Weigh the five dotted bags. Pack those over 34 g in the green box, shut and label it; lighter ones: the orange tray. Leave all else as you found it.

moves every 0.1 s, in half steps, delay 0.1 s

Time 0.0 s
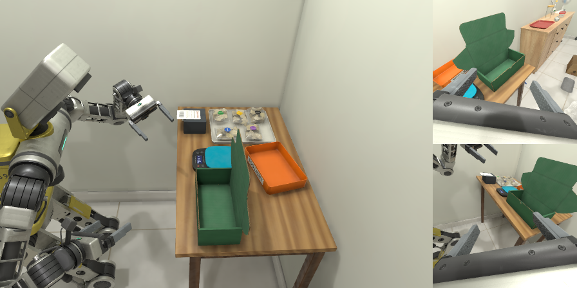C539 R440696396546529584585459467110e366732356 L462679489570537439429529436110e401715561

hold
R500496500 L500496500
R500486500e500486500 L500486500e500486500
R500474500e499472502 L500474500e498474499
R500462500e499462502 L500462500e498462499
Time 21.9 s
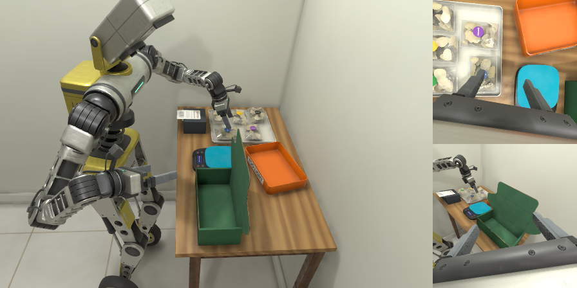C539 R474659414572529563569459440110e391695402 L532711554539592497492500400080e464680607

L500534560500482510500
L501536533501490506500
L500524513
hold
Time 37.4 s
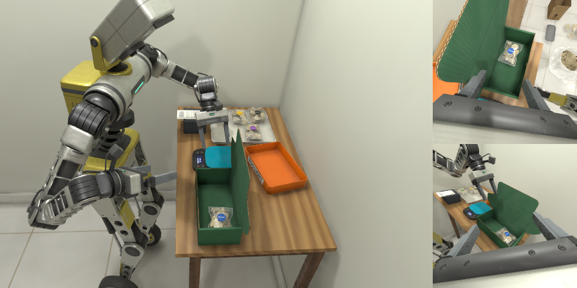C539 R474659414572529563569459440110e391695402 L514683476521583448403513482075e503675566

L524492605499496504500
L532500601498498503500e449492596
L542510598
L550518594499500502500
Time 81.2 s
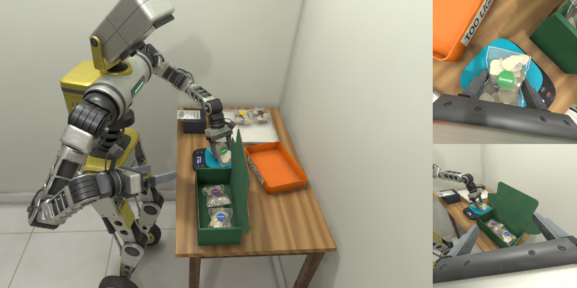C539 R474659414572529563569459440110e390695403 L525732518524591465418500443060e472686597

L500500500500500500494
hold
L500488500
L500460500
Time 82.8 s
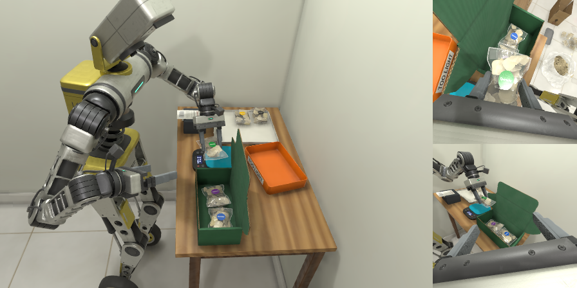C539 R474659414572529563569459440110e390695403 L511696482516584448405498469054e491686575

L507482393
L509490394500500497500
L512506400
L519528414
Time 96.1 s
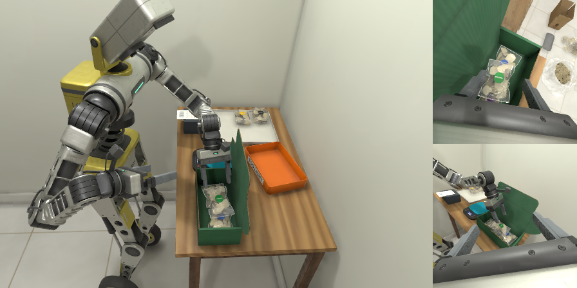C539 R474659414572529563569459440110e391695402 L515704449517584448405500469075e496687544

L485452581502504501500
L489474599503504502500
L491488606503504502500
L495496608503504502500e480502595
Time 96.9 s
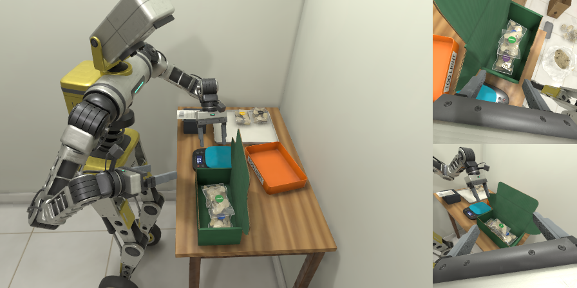C539 R474659414572529563569459440110e391695402 L512694490513586450403500475075e493684576

L510508607505506504500
L517510605506508502500
L527514602504508501500
L537520597504508501500
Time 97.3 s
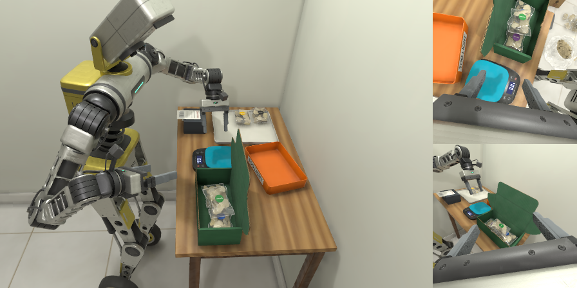C539 R474659414572529563569459440110e391695402 L514696514509588453402499480075e482677597

L548522593506508502500
L560526584506508502500
L566530579506508502500
L565528580507508500500
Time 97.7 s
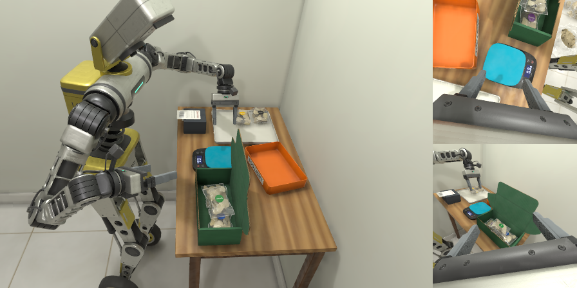C539 R474659414572529563569459440110e391695402 L526701533505589455401498485075e475669608

L559524586508508499500
L552522591508506499500
L546520596507504500500
L538516600507504500500
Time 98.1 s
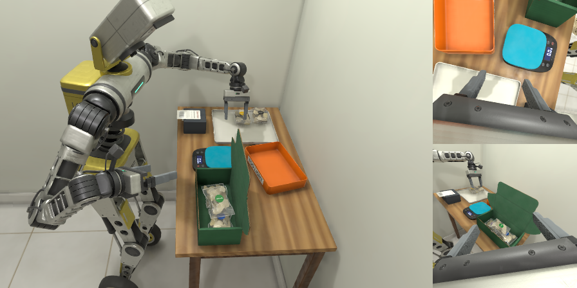C539 R474659414572529563569459440110e391695402 L538706553503592460400499491075e475667610

L532514601508502499515
L528512603508500499500
L527512605508500499500
L525514603507502500500
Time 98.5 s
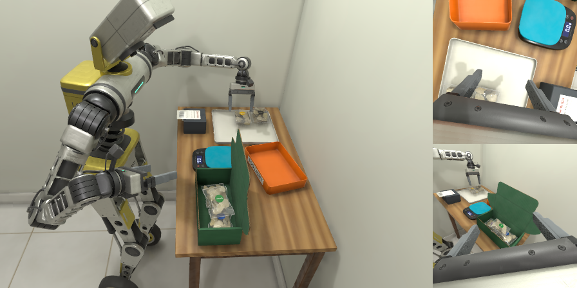C539 R474659414572529563569459440110e391695402 L545709575502593465400499492090e474663611

L524518602507502500500
L521526595506500499500
L519532586506500499500
L515534561506500499500
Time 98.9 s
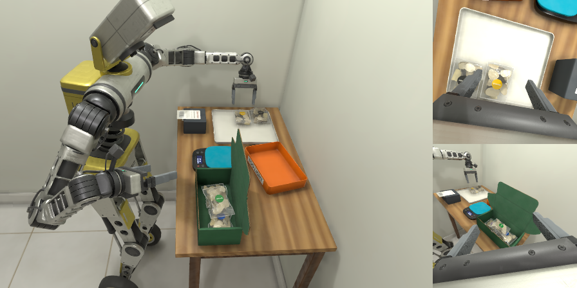C539 R474659414572529563569459440110e391695402 L550714597502595468400500493090e477662610

L508534536
L504522515
hold
hold
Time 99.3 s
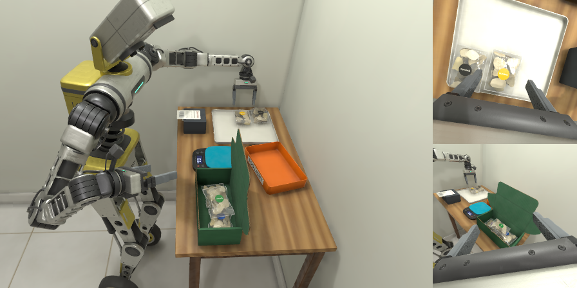C539 R474659414572529563569459440110e391695402 L552719604502595470400500493090e480663608

hold
L501526496
L500550493
L502562494
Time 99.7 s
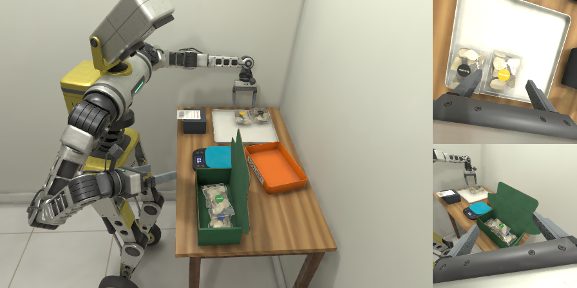C539 R474659414572529563569459440110e391695402 L552723603502595470400500492090e480664607

L501558498
L498550499
L500536500
L502524501
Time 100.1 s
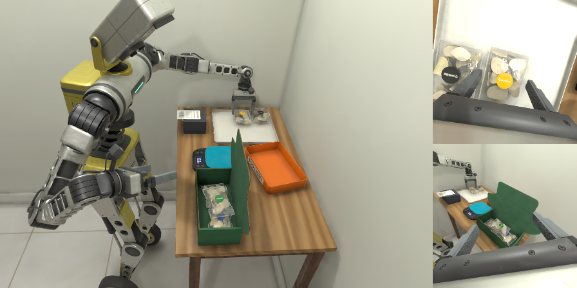C539 R474659414572529563569459440110e391695402 L552735603502595470400500493090e481668604

L500516500
L500516500
L500516500
hold
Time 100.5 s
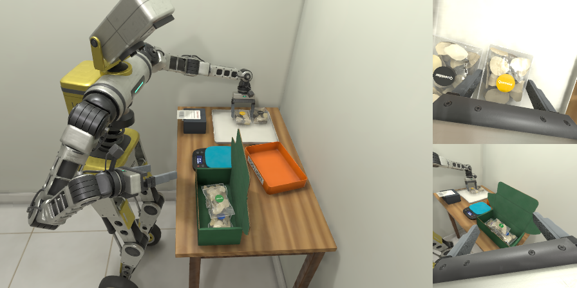C539 R474659414572529563569459440110e391695402 L552739603502595470400500493090e482670602

hold
L500500500500500500468
hold
hold
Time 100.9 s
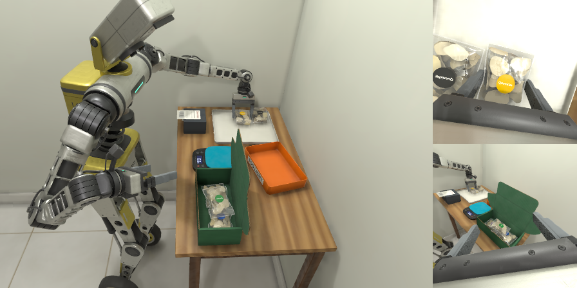C539 R474659414572529563569459440110e391695402 L552739603502595470400500493067e483670602

L500500500502500501497
hold
hold
hold
hold
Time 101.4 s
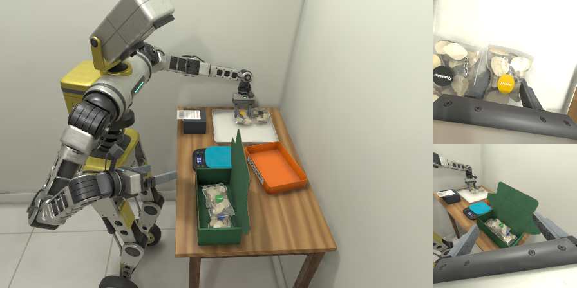C539 R474659414572529563569459440110e391695402 L552739603502596471400500493057e483670602

hold
hold
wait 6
L500472500
L500440497e486486519
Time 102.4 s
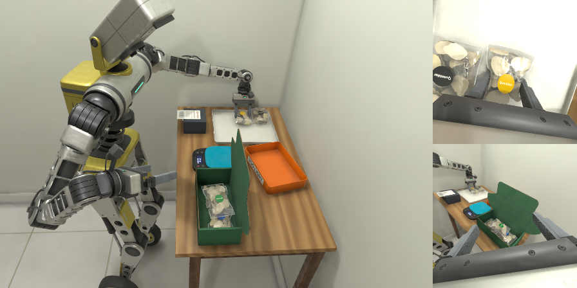C539 R474659414572529563569459440110e391695402 L552739603502596471400500493057e483670602

L499418494498498499500
L497416480498496499500
L494442448496490499500
L489478414490482500500
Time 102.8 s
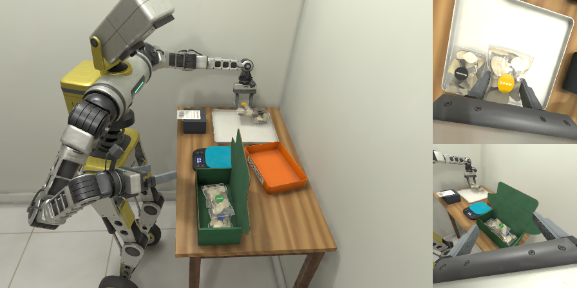C539 R474659414572529563569459440110e391695402 L552722600504595470401501490057e479666607

L488502399488478499500
L486512398488476499500
L483516398491478498500
L479518400491478498500
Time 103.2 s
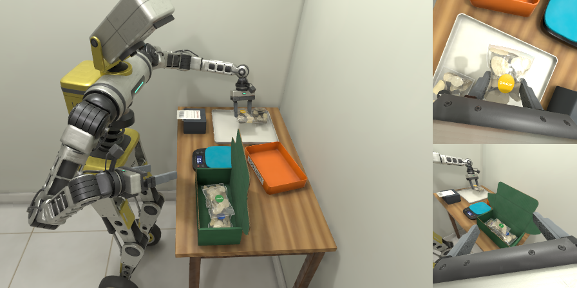C539 R474659414572529563569459440110e391695402 L549723578510593464404500474057e473667610

L473518403492478497500
L466514408495480496500e478520499
L463504408495482496500
L462496407497482498500
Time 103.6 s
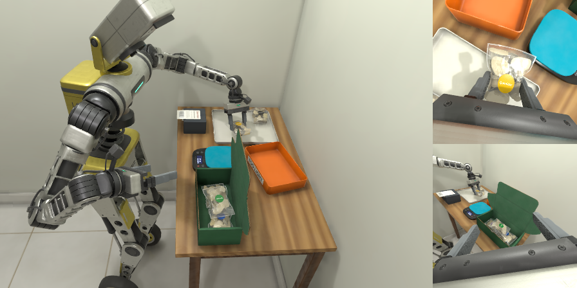C539 R474658414572529563569459440110e391695402 L542726557517591463409501459057e469671610

L459492407497482500500
L459486410497482500500
L459486410497482500500
L461488411498482499500
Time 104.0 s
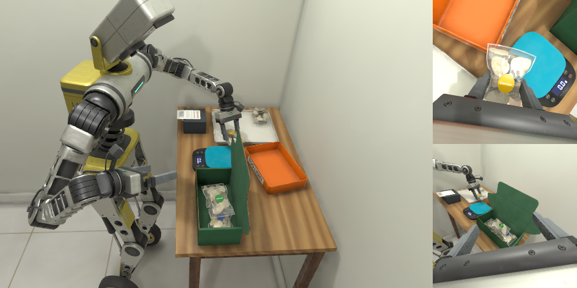C539 R474659414572529563569459440110e390695403 L533723537523590464415501447057e468676607

L463504415497482500500
L468520426499484502500
L479528452
L489528477500496500500
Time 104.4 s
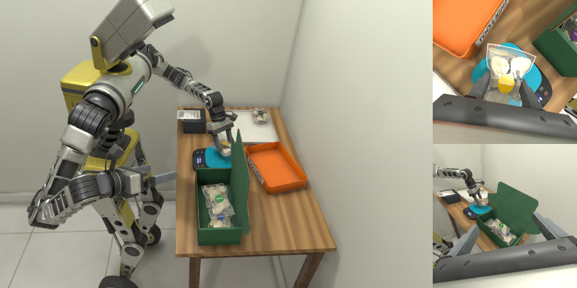C539 R474659414572529563569459440110e390695403 L526725519527590466422500437057e471686598

L496524492
L498518496
L498514499
L500512500498500499540
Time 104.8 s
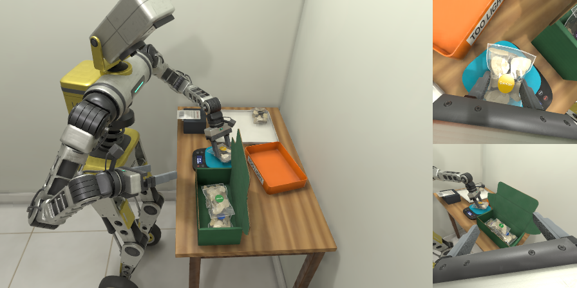C539 R474659414572529563569459440110e390695403 L525730517528590466423500436057e470689596

L500508500500500500540
L500504500500500500537
hold
hold
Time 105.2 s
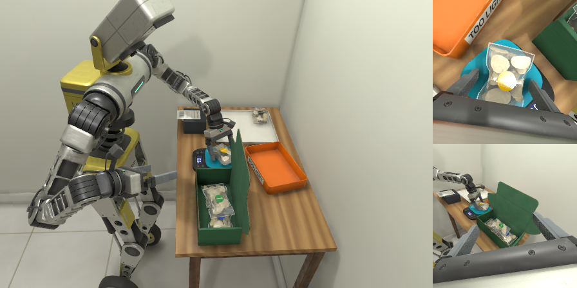C539 R474659414572529563569459440110e390695403 L525732517528590466423500436102e469689595

hold
hold
hold
hold
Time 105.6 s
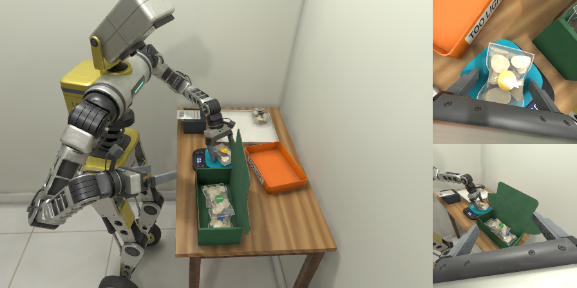C539 R474659414572529563569459440110e390695403 L525732517528590466423500436102e469689596

hold
hold
hold
hold
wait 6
